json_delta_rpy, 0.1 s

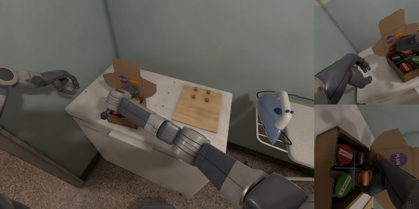R 620 120 88, 30 -49 -82, 85 53 0, 28, tips 16 17 125, 15 76 125, 6 45 63, -10 43 56, -22 41 51. L 584 376 207, 14 -25 -96, -94 27 -21, 17, tips 15 -31 124, 24 -63 126, 6 -63 125, -10 -40 66, -22 -39 59. Base. Head 0 49. Camera 112 3 659, 65 0 -76, 0 -100 0

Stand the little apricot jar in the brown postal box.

{"right": {"position": {"x": -0.2, "y": 0.1, "z": -5.2}, "grip": 0.14}}
